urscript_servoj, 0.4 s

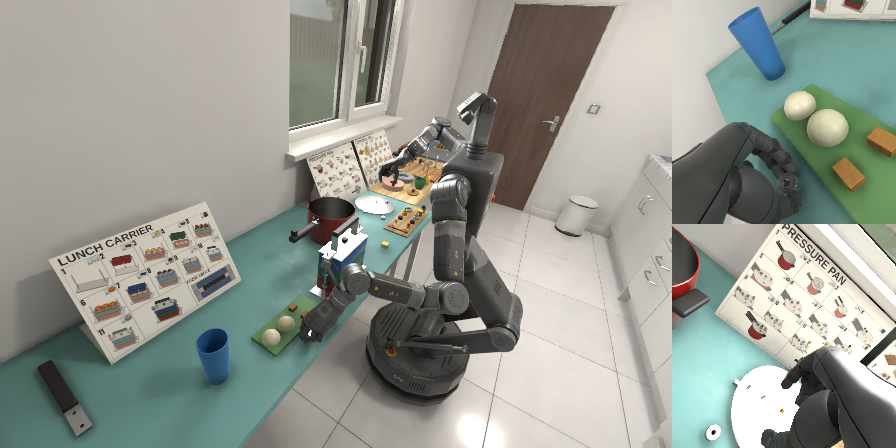R joints 109 44 -98 139 -118 86 -83, 377 -117 194, 0 0 -100, 100 1 0, 32, tips 15 14 124, 15 79 126, 6 43 74, -10 41 66, -22 39 59. L joints -24 35 58 101 28 -73 42, 215 702 16, 17 -3 -99, -26 -97 -1, 19, tips 15 -28 124, 24 -60 126, 7 -63 125, -10 -40 66, -21 -39 59. Torso joints 260. Base. Camera -123 1211 764, 43 -74 -51, -84 -54 9
servoj([1.9077, 0.7644, -1.7176, 2.4186, -2.0576, 1.5082, -1.4571]) # right
rq_move(171) # right
set_thumb([0.015, 0.014, 0.124]) # right
set_index([0.015, 0.079, 0.126]) # right
set_middle([0.006, 0.043, 0.074]) # right
set_ring([-0.010, 0.041, 0.066]) # right
set_little([-0.022, 0.039, 0.059]) # right
servoj([-0.4272, 0.6120, 1.0052, 1.7654, 0.4925, -1.2728, 0.7266]) # left
rq_move(206) # left
set_thumb([0.015, -0.028, 0.124]) # left
set_index([0.024, -0.060, 0.126]) # left
set_middle([0.007, -0.063, 0.125]) # left
set_ring([-0.010, -0.040, 0.066]) # left
set_little([-0.021, -0.039, 0.059]) # left
set_torso([0.260])
set_base([0.000, 0.000, 0.0000])

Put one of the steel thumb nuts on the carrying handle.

rq_move(170) # right
set_middle([0.006, 0.044, 0.074]) # right
servoj([-0.4309, 0.6275, 1.0249, 1.7826, 0.5096, -1.3113, 0.7276]) # left
rq_move(251) # left
set_thumb([0.017, -0.047, 0.120]) # left
set_index([0.022, -0.049, 0.122]) # left
set_middle([0.006, -0.056, 0.123]) # left
set_ring([-0.010, -0.040, 0.061]) # left
set_little([-0.020, -0.039, 0.055]) # left
set_base([0.000, 0.000, 0.0001])
